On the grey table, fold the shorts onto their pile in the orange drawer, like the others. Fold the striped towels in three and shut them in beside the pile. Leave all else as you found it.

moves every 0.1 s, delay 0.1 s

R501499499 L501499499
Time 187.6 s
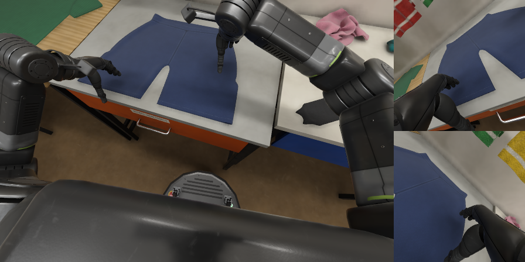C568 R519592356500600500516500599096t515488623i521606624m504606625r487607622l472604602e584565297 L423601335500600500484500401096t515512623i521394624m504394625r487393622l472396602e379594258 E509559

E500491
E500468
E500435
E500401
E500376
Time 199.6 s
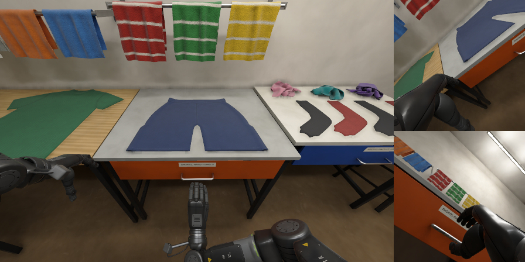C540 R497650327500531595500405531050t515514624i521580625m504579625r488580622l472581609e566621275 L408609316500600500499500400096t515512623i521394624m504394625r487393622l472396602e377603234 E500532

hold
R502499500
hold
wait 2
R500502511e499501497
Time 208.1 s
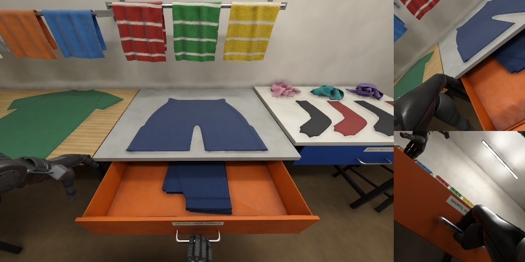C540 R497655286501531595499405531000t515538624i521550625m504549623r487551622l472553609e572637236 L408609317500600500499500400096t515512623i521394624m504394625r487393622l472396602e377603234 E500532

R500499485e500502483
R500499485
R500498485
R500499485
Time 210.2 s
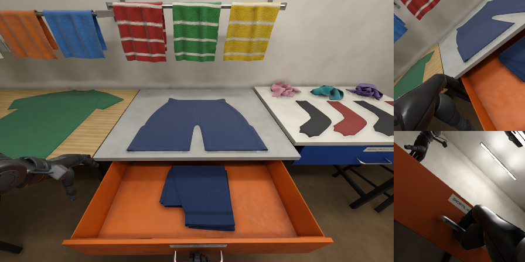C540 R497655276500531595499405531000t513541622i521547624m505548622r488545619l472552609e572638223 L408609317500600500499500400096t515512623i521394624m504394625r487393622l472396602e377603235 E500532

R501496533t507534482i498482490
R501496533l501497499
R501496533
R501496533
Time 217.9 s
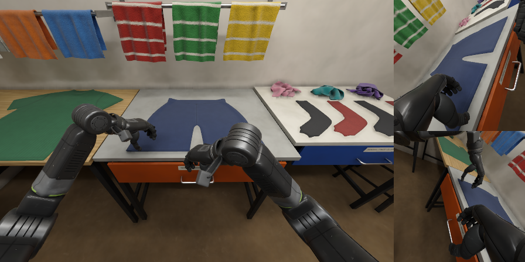C540 R502604318500600500424500565055t515512624i521582625m504582625r488582621l473585609e575609285 L450604356503599510442510419054t515487624i521419626m504418625r488417622l473415609e399602277 E500532

R510498486500483500500 L517499515502506503500
R513497484500483501500 L517499514503506503500
R514498482500484501500e521496495 L516498514503506503500
R515499480500484500500e526491495 L517498515503507503500
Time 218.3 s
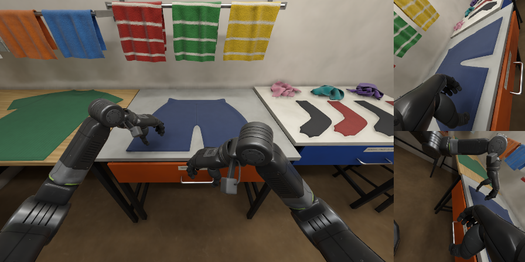C540 R506604312500600500411499545055t515512624i521582625m504582625r488582621l473585609e580608283 L457604362499599513435509425054t515487624i521419626m504418625r488417622l473415609e404600283 E500532

R516498479500483500500e524493494 L517498516503507503500
R517498478500483500500 L517499516502506503500
R517499476499483500500 L516500516502506503500
R517499476499484500500 L517498516503506503500
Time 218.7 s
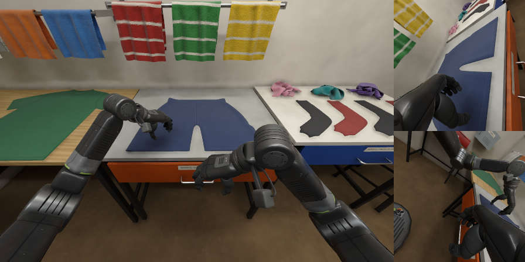C540 R512603303500600501402500522055t515512624i521582625m504582625r488582621l473585609e590606280 L464604369496599516428508432054t515487624i521419626m504418625r488417622l473415609e411597289 E500532

R517499477499485500500 L516498515503506502500
R511499485500490500500 L510499509
R504499493 L503498503501501501500
hold
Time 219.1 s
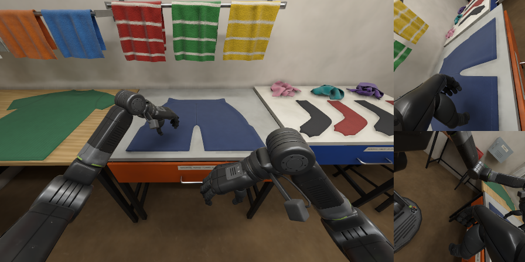C540 R518603296499600500400499504055t515512624i521582625m504582625r488582621l473585609e595606276 L469604375494598519423508437054t515487624i521419626m504418625r488417622l473415609e416594293 E500532

hold
hold
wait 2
L500498498
hold
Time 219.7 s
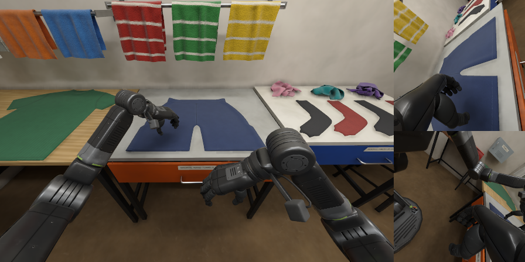C540 R518603296500600500400500505055t515512624i521582625m504582625r488582621l473585609e595606276 L469604375494598519423508437054t515487624i521419626m504418625r488417622l473415609e416594293 E500532

hold
hold
Le496496500
Le487487501
L500498499e481480501
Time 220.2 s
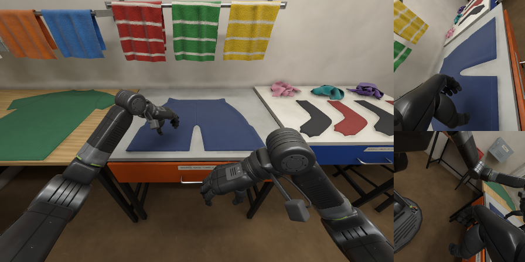C540 R518603296500600500400500505055t515512624i521582625m504582625r488582621l473585609e595606277 L469604374494598519423508437054t515487624i521419626m504418625r488417622l473415609e416593293 E500532

Le480477501
Le482476501
Le484476500
Le486475500
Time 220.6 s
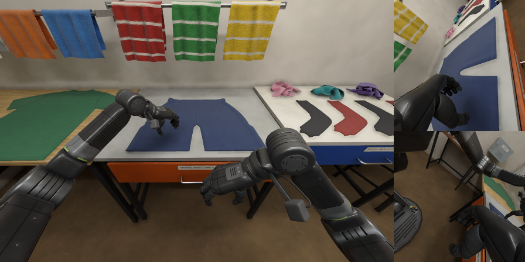C540 R518603296500600500400500505055t515512624i521582625m504582625r488582621l473585609e595606276 L469603374494598519423508437054t515487624i521419626m504418625r488417622l473415609e408584294 E500532

Le487475500
Le489475501
Le491475501
hold
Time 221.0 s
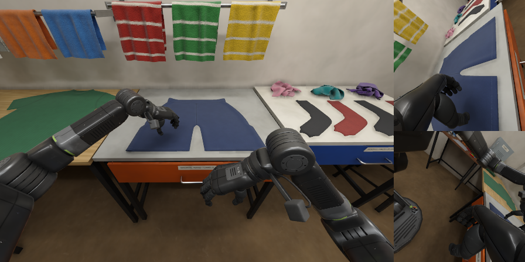C540 R518603296500600500400500505055t515512624i521582625m504582625r488582621l473585609e595606276 L469603374494598519423508437054t515487624i521419626m504418625r488417622l473415609e402573294 E500532

Le498493500
hold
hold
L500499499
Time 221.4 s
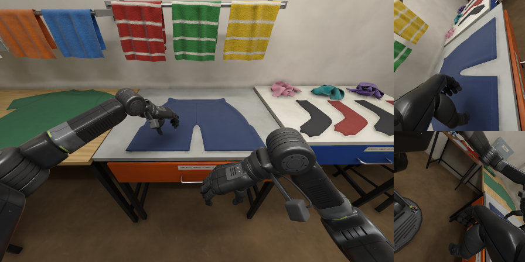C540 R518603296500600500400500505055t515512624i521582625m504582625r488582621l473585609e595606277 L469603374494598519423508437054t515487624i521419626m504418625r488417622l473415609e401569294 E500532

hold
Re506494500
Re517482502
Re525472503
Re526467503
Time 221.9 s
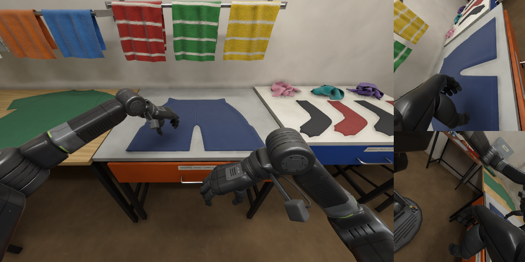C540 R518603296500600500400500505055t515512624i521582625m504582625r488582621l473585609e598603277 L469603374494598519423508437054t515487624i521419626m504418625r488417622l473415609e401569294 E500532

Re524466502
Re521467501
Re518467501
Re513475500
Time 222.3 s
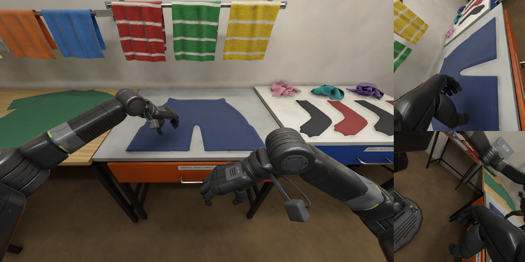C540 R518603296500600500400500505055t515512624i521582625m504582625r488582621l473585609e608589278 L469603374494598519423508437054t515487624i521419626m504418625r488417622l473415609e401569294 E500532

hold
hold
hold
B503499499
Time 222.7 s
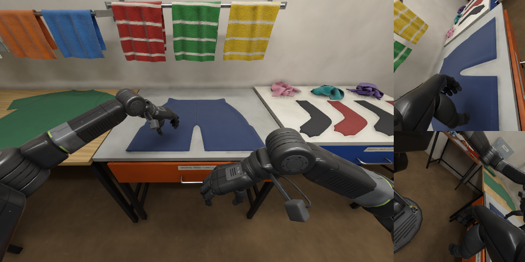C540 R518603296500600500400500505055t515512624i521582625m504582625r488582621l473585609e612583278 L469604375494598519423508437054t515487624i521419626m504418625r488417622l473415609e401569294 E500532

B510497495
B519495491
B528493487
B536490484
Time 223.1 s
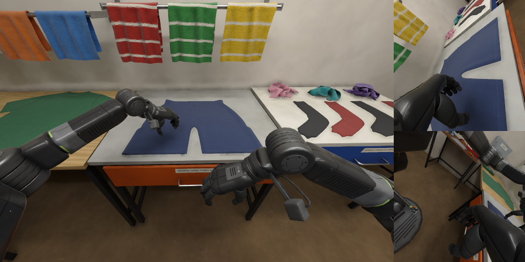C540 R518603297500600500400500505055t515512624i521582625m504582625r488582621l473585609e611583278 L469603375494598520423508437054t515487624i521419626m504418625r488417622l473415609e400569293 E500532

B544488480
B549487478
B554485475
B558484473
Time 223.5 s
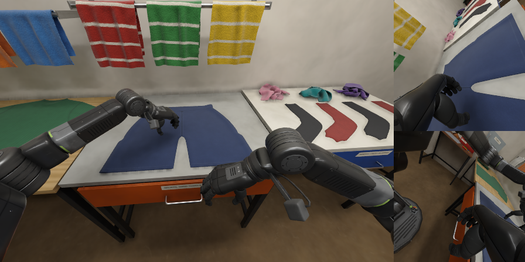C540 R518603296500600500400500505055t515512624i521582625m504582625r488582621l473585609e610583277 L469604375494598519423508437054t515487624i521419626m504418625r488417622l473415609e399569291 E500532

B560484472
B562483472
B560483472
B558484473
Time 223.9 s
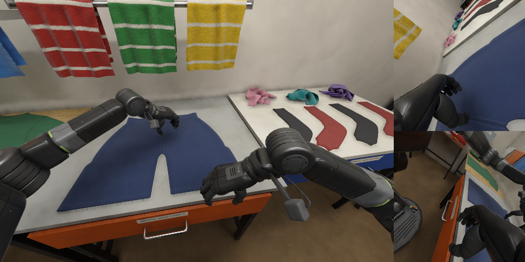C541 R518604296500600500400500505055t515512624i521582625m504582625r488582621l473585609e610583276 L469604374494598519423508437054t515487624i521419626m504418625r488417622l473415609e399569289 E500532

B556484474
R500499499 B551486477
B545488479
B538490482
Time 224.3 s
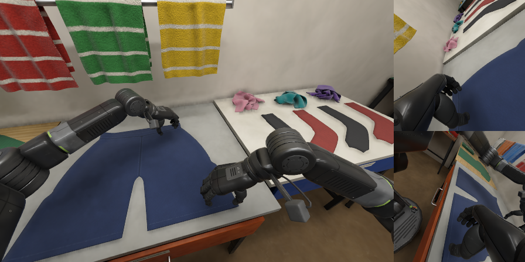C541 R518604296499600500400499505055t515512624i521582625m504582625r488582621l473585609e610583276 L469604374494598519423508437054t515487624i521419626m504418625r488417622l473415609e399569290 E500532

B531491486
B522494490
B513497494
hold
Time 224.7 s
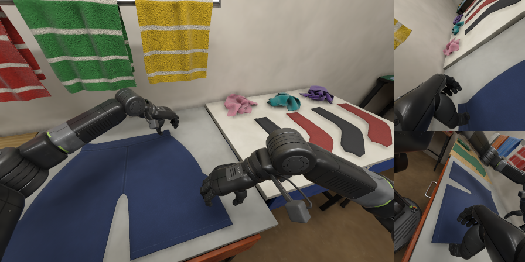C541 R518603295499600500400499505055t515512624i521582625m504582625r488582621l473585609e611583277 L469604374494598519423508437054t515487624i521419626m504418625r488417622l473415609e399569292 E500532

hold
hold
hold
hold
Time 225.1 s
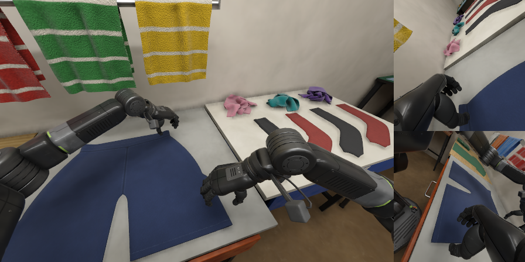C540 R518603296500600500400500505055t515512624i521582625m504582625r488582621l473585609e612583278 L469603374494598520423508437054t515487624i521419626m504418625r488417622l473415609e400569294 E500532

hold
hold
hold
E502504
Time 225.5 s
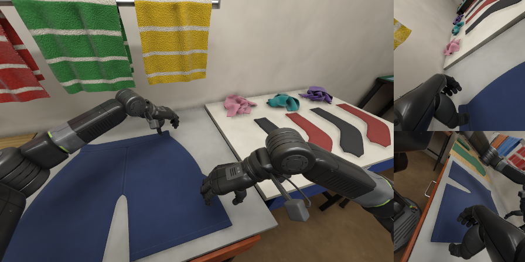C540 R518603296500600500400500505055t515512624i521582625m504582625r488582621l473585609e612583278 L469604374494598519423508437054t515487624i521419626m504418625r488417622l473415609e401569294 E500532

E514522
E531547
E544566
L500499499 E543563
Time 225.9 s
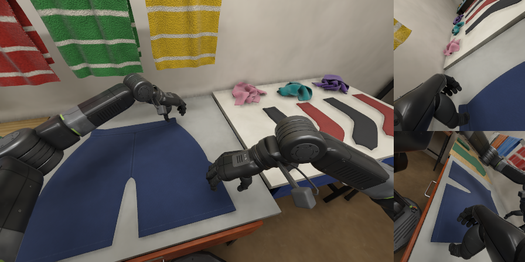C547 R523601296500600500401500512055t515512624i521582625m504582625r488582621l473585609e615581271 L479601377495598520419508442054t515487624i521419626m504418625r488417622l473415609e405567302 E504538

E528542
hold
hold
hold
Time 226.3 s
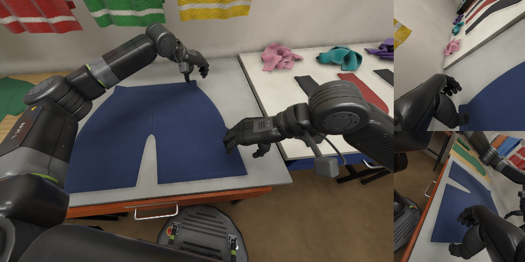C557 R530598294500600500403500523055t515512624i521582625m504582625r488582621l473585609e619578259 L497598381498598520412508452054t515487624i521419626m504418625r488417622l473415609e415564314 E511548

hold
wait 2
R500500497500498500500 L497500504498502500500
R500501494500495500500 L495501508495505500500
R500503493500494501500 L494502510494506499500
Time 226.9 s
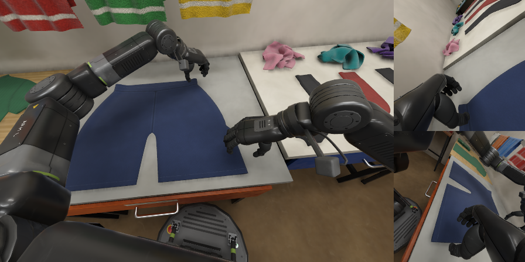C557 R531598294500600500402500522055t515512624i521582625m504582625r488582621l473585609e619578259 L497599382498598518411507454054t515487624i521419626m504418625r488417622l473415609e416564315 E511549

R500505494500494501500 L495503508494506499500
R500507494500494500500 L495506507494506499500
R499508495500494500500 L496508507495506499500
R499509496500494501500 L497509506495506500500
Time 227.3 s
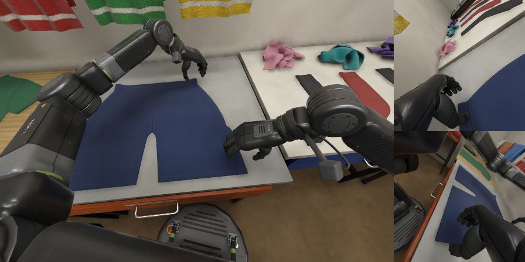C557 R531601291499600500401499513055t515512624i521582625m504582625r488582621l473585609e619579257 L495601385501600509408504462054t515487624i521419626m504418625r488417622l473415609e420564316 E511549

R500510497500494501500 L497510505495506500500
R501512498500495500500 L498511504495505499500
R500514498500496500500 L499513503496504499500
R499518498 L499518502
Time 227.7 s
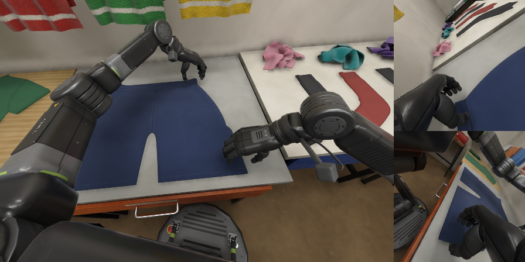C557 R531606291498600500400498505055t515512624i521582625m504582625r488582621l473585609e619581256 L494606388502600502405502469054t515487624i521419626m504418625r488417622l473415609e426565318 E511549

R499520499 L499520502
R500514499 L499513501
L500504499
hold
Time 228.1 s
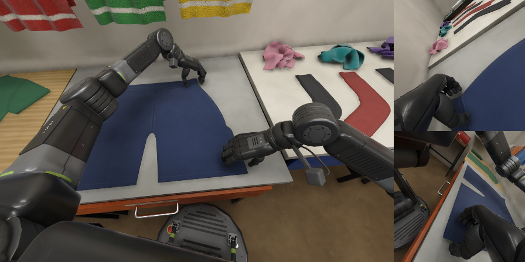C557 R530613290498600500400498504055t515512624i521582625m504582625r488582621l473585609e619585254 L494613388502600501405502470054t515487624i521419626m504418625r488417622l473415609e429569318 E511549

hold
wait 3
R499498500
hold
hold
